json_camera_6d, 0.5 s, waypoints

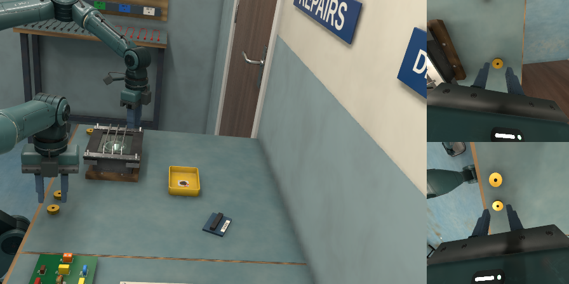R -355 120 937, -14 88 45, 96 2 27, 36. L -247 -56 1316, -13 89 44, 26 -40 88, 36. Base. Camera 623, 13 -88 -45
{"right": {"position": [-0.355, 0.120, 0.937], "rotation": [-0.225, -0.470, 0.854, 0.964, 0.021, 0.265], "gripper": 0.036}, "left": {"position": [-0.247, -0.056, 1.316], "rotation": [-0.956, -0.234, 0.179, 0.262, -0.400, 0.878], "gripper": 0.036}, "base": [0.000, 0.000, 0.000]}

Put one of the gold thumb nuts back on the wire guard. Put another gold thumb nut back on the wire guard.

{"right": {"position": [-0.361, 0.146, 0.952], "rotation": [-0.224, -0.467, 0.855, 0.964, 0.021, 0.264], "gripper": 0.036}, "left": {"position": [-0.253, -0.028, 1.328], "rotation": [-0.955, -0.234, 0.180, 0.263, -0.400, 0.878], "gripper": 0.036}, "base": [0.000, 0.000, 0.000]}
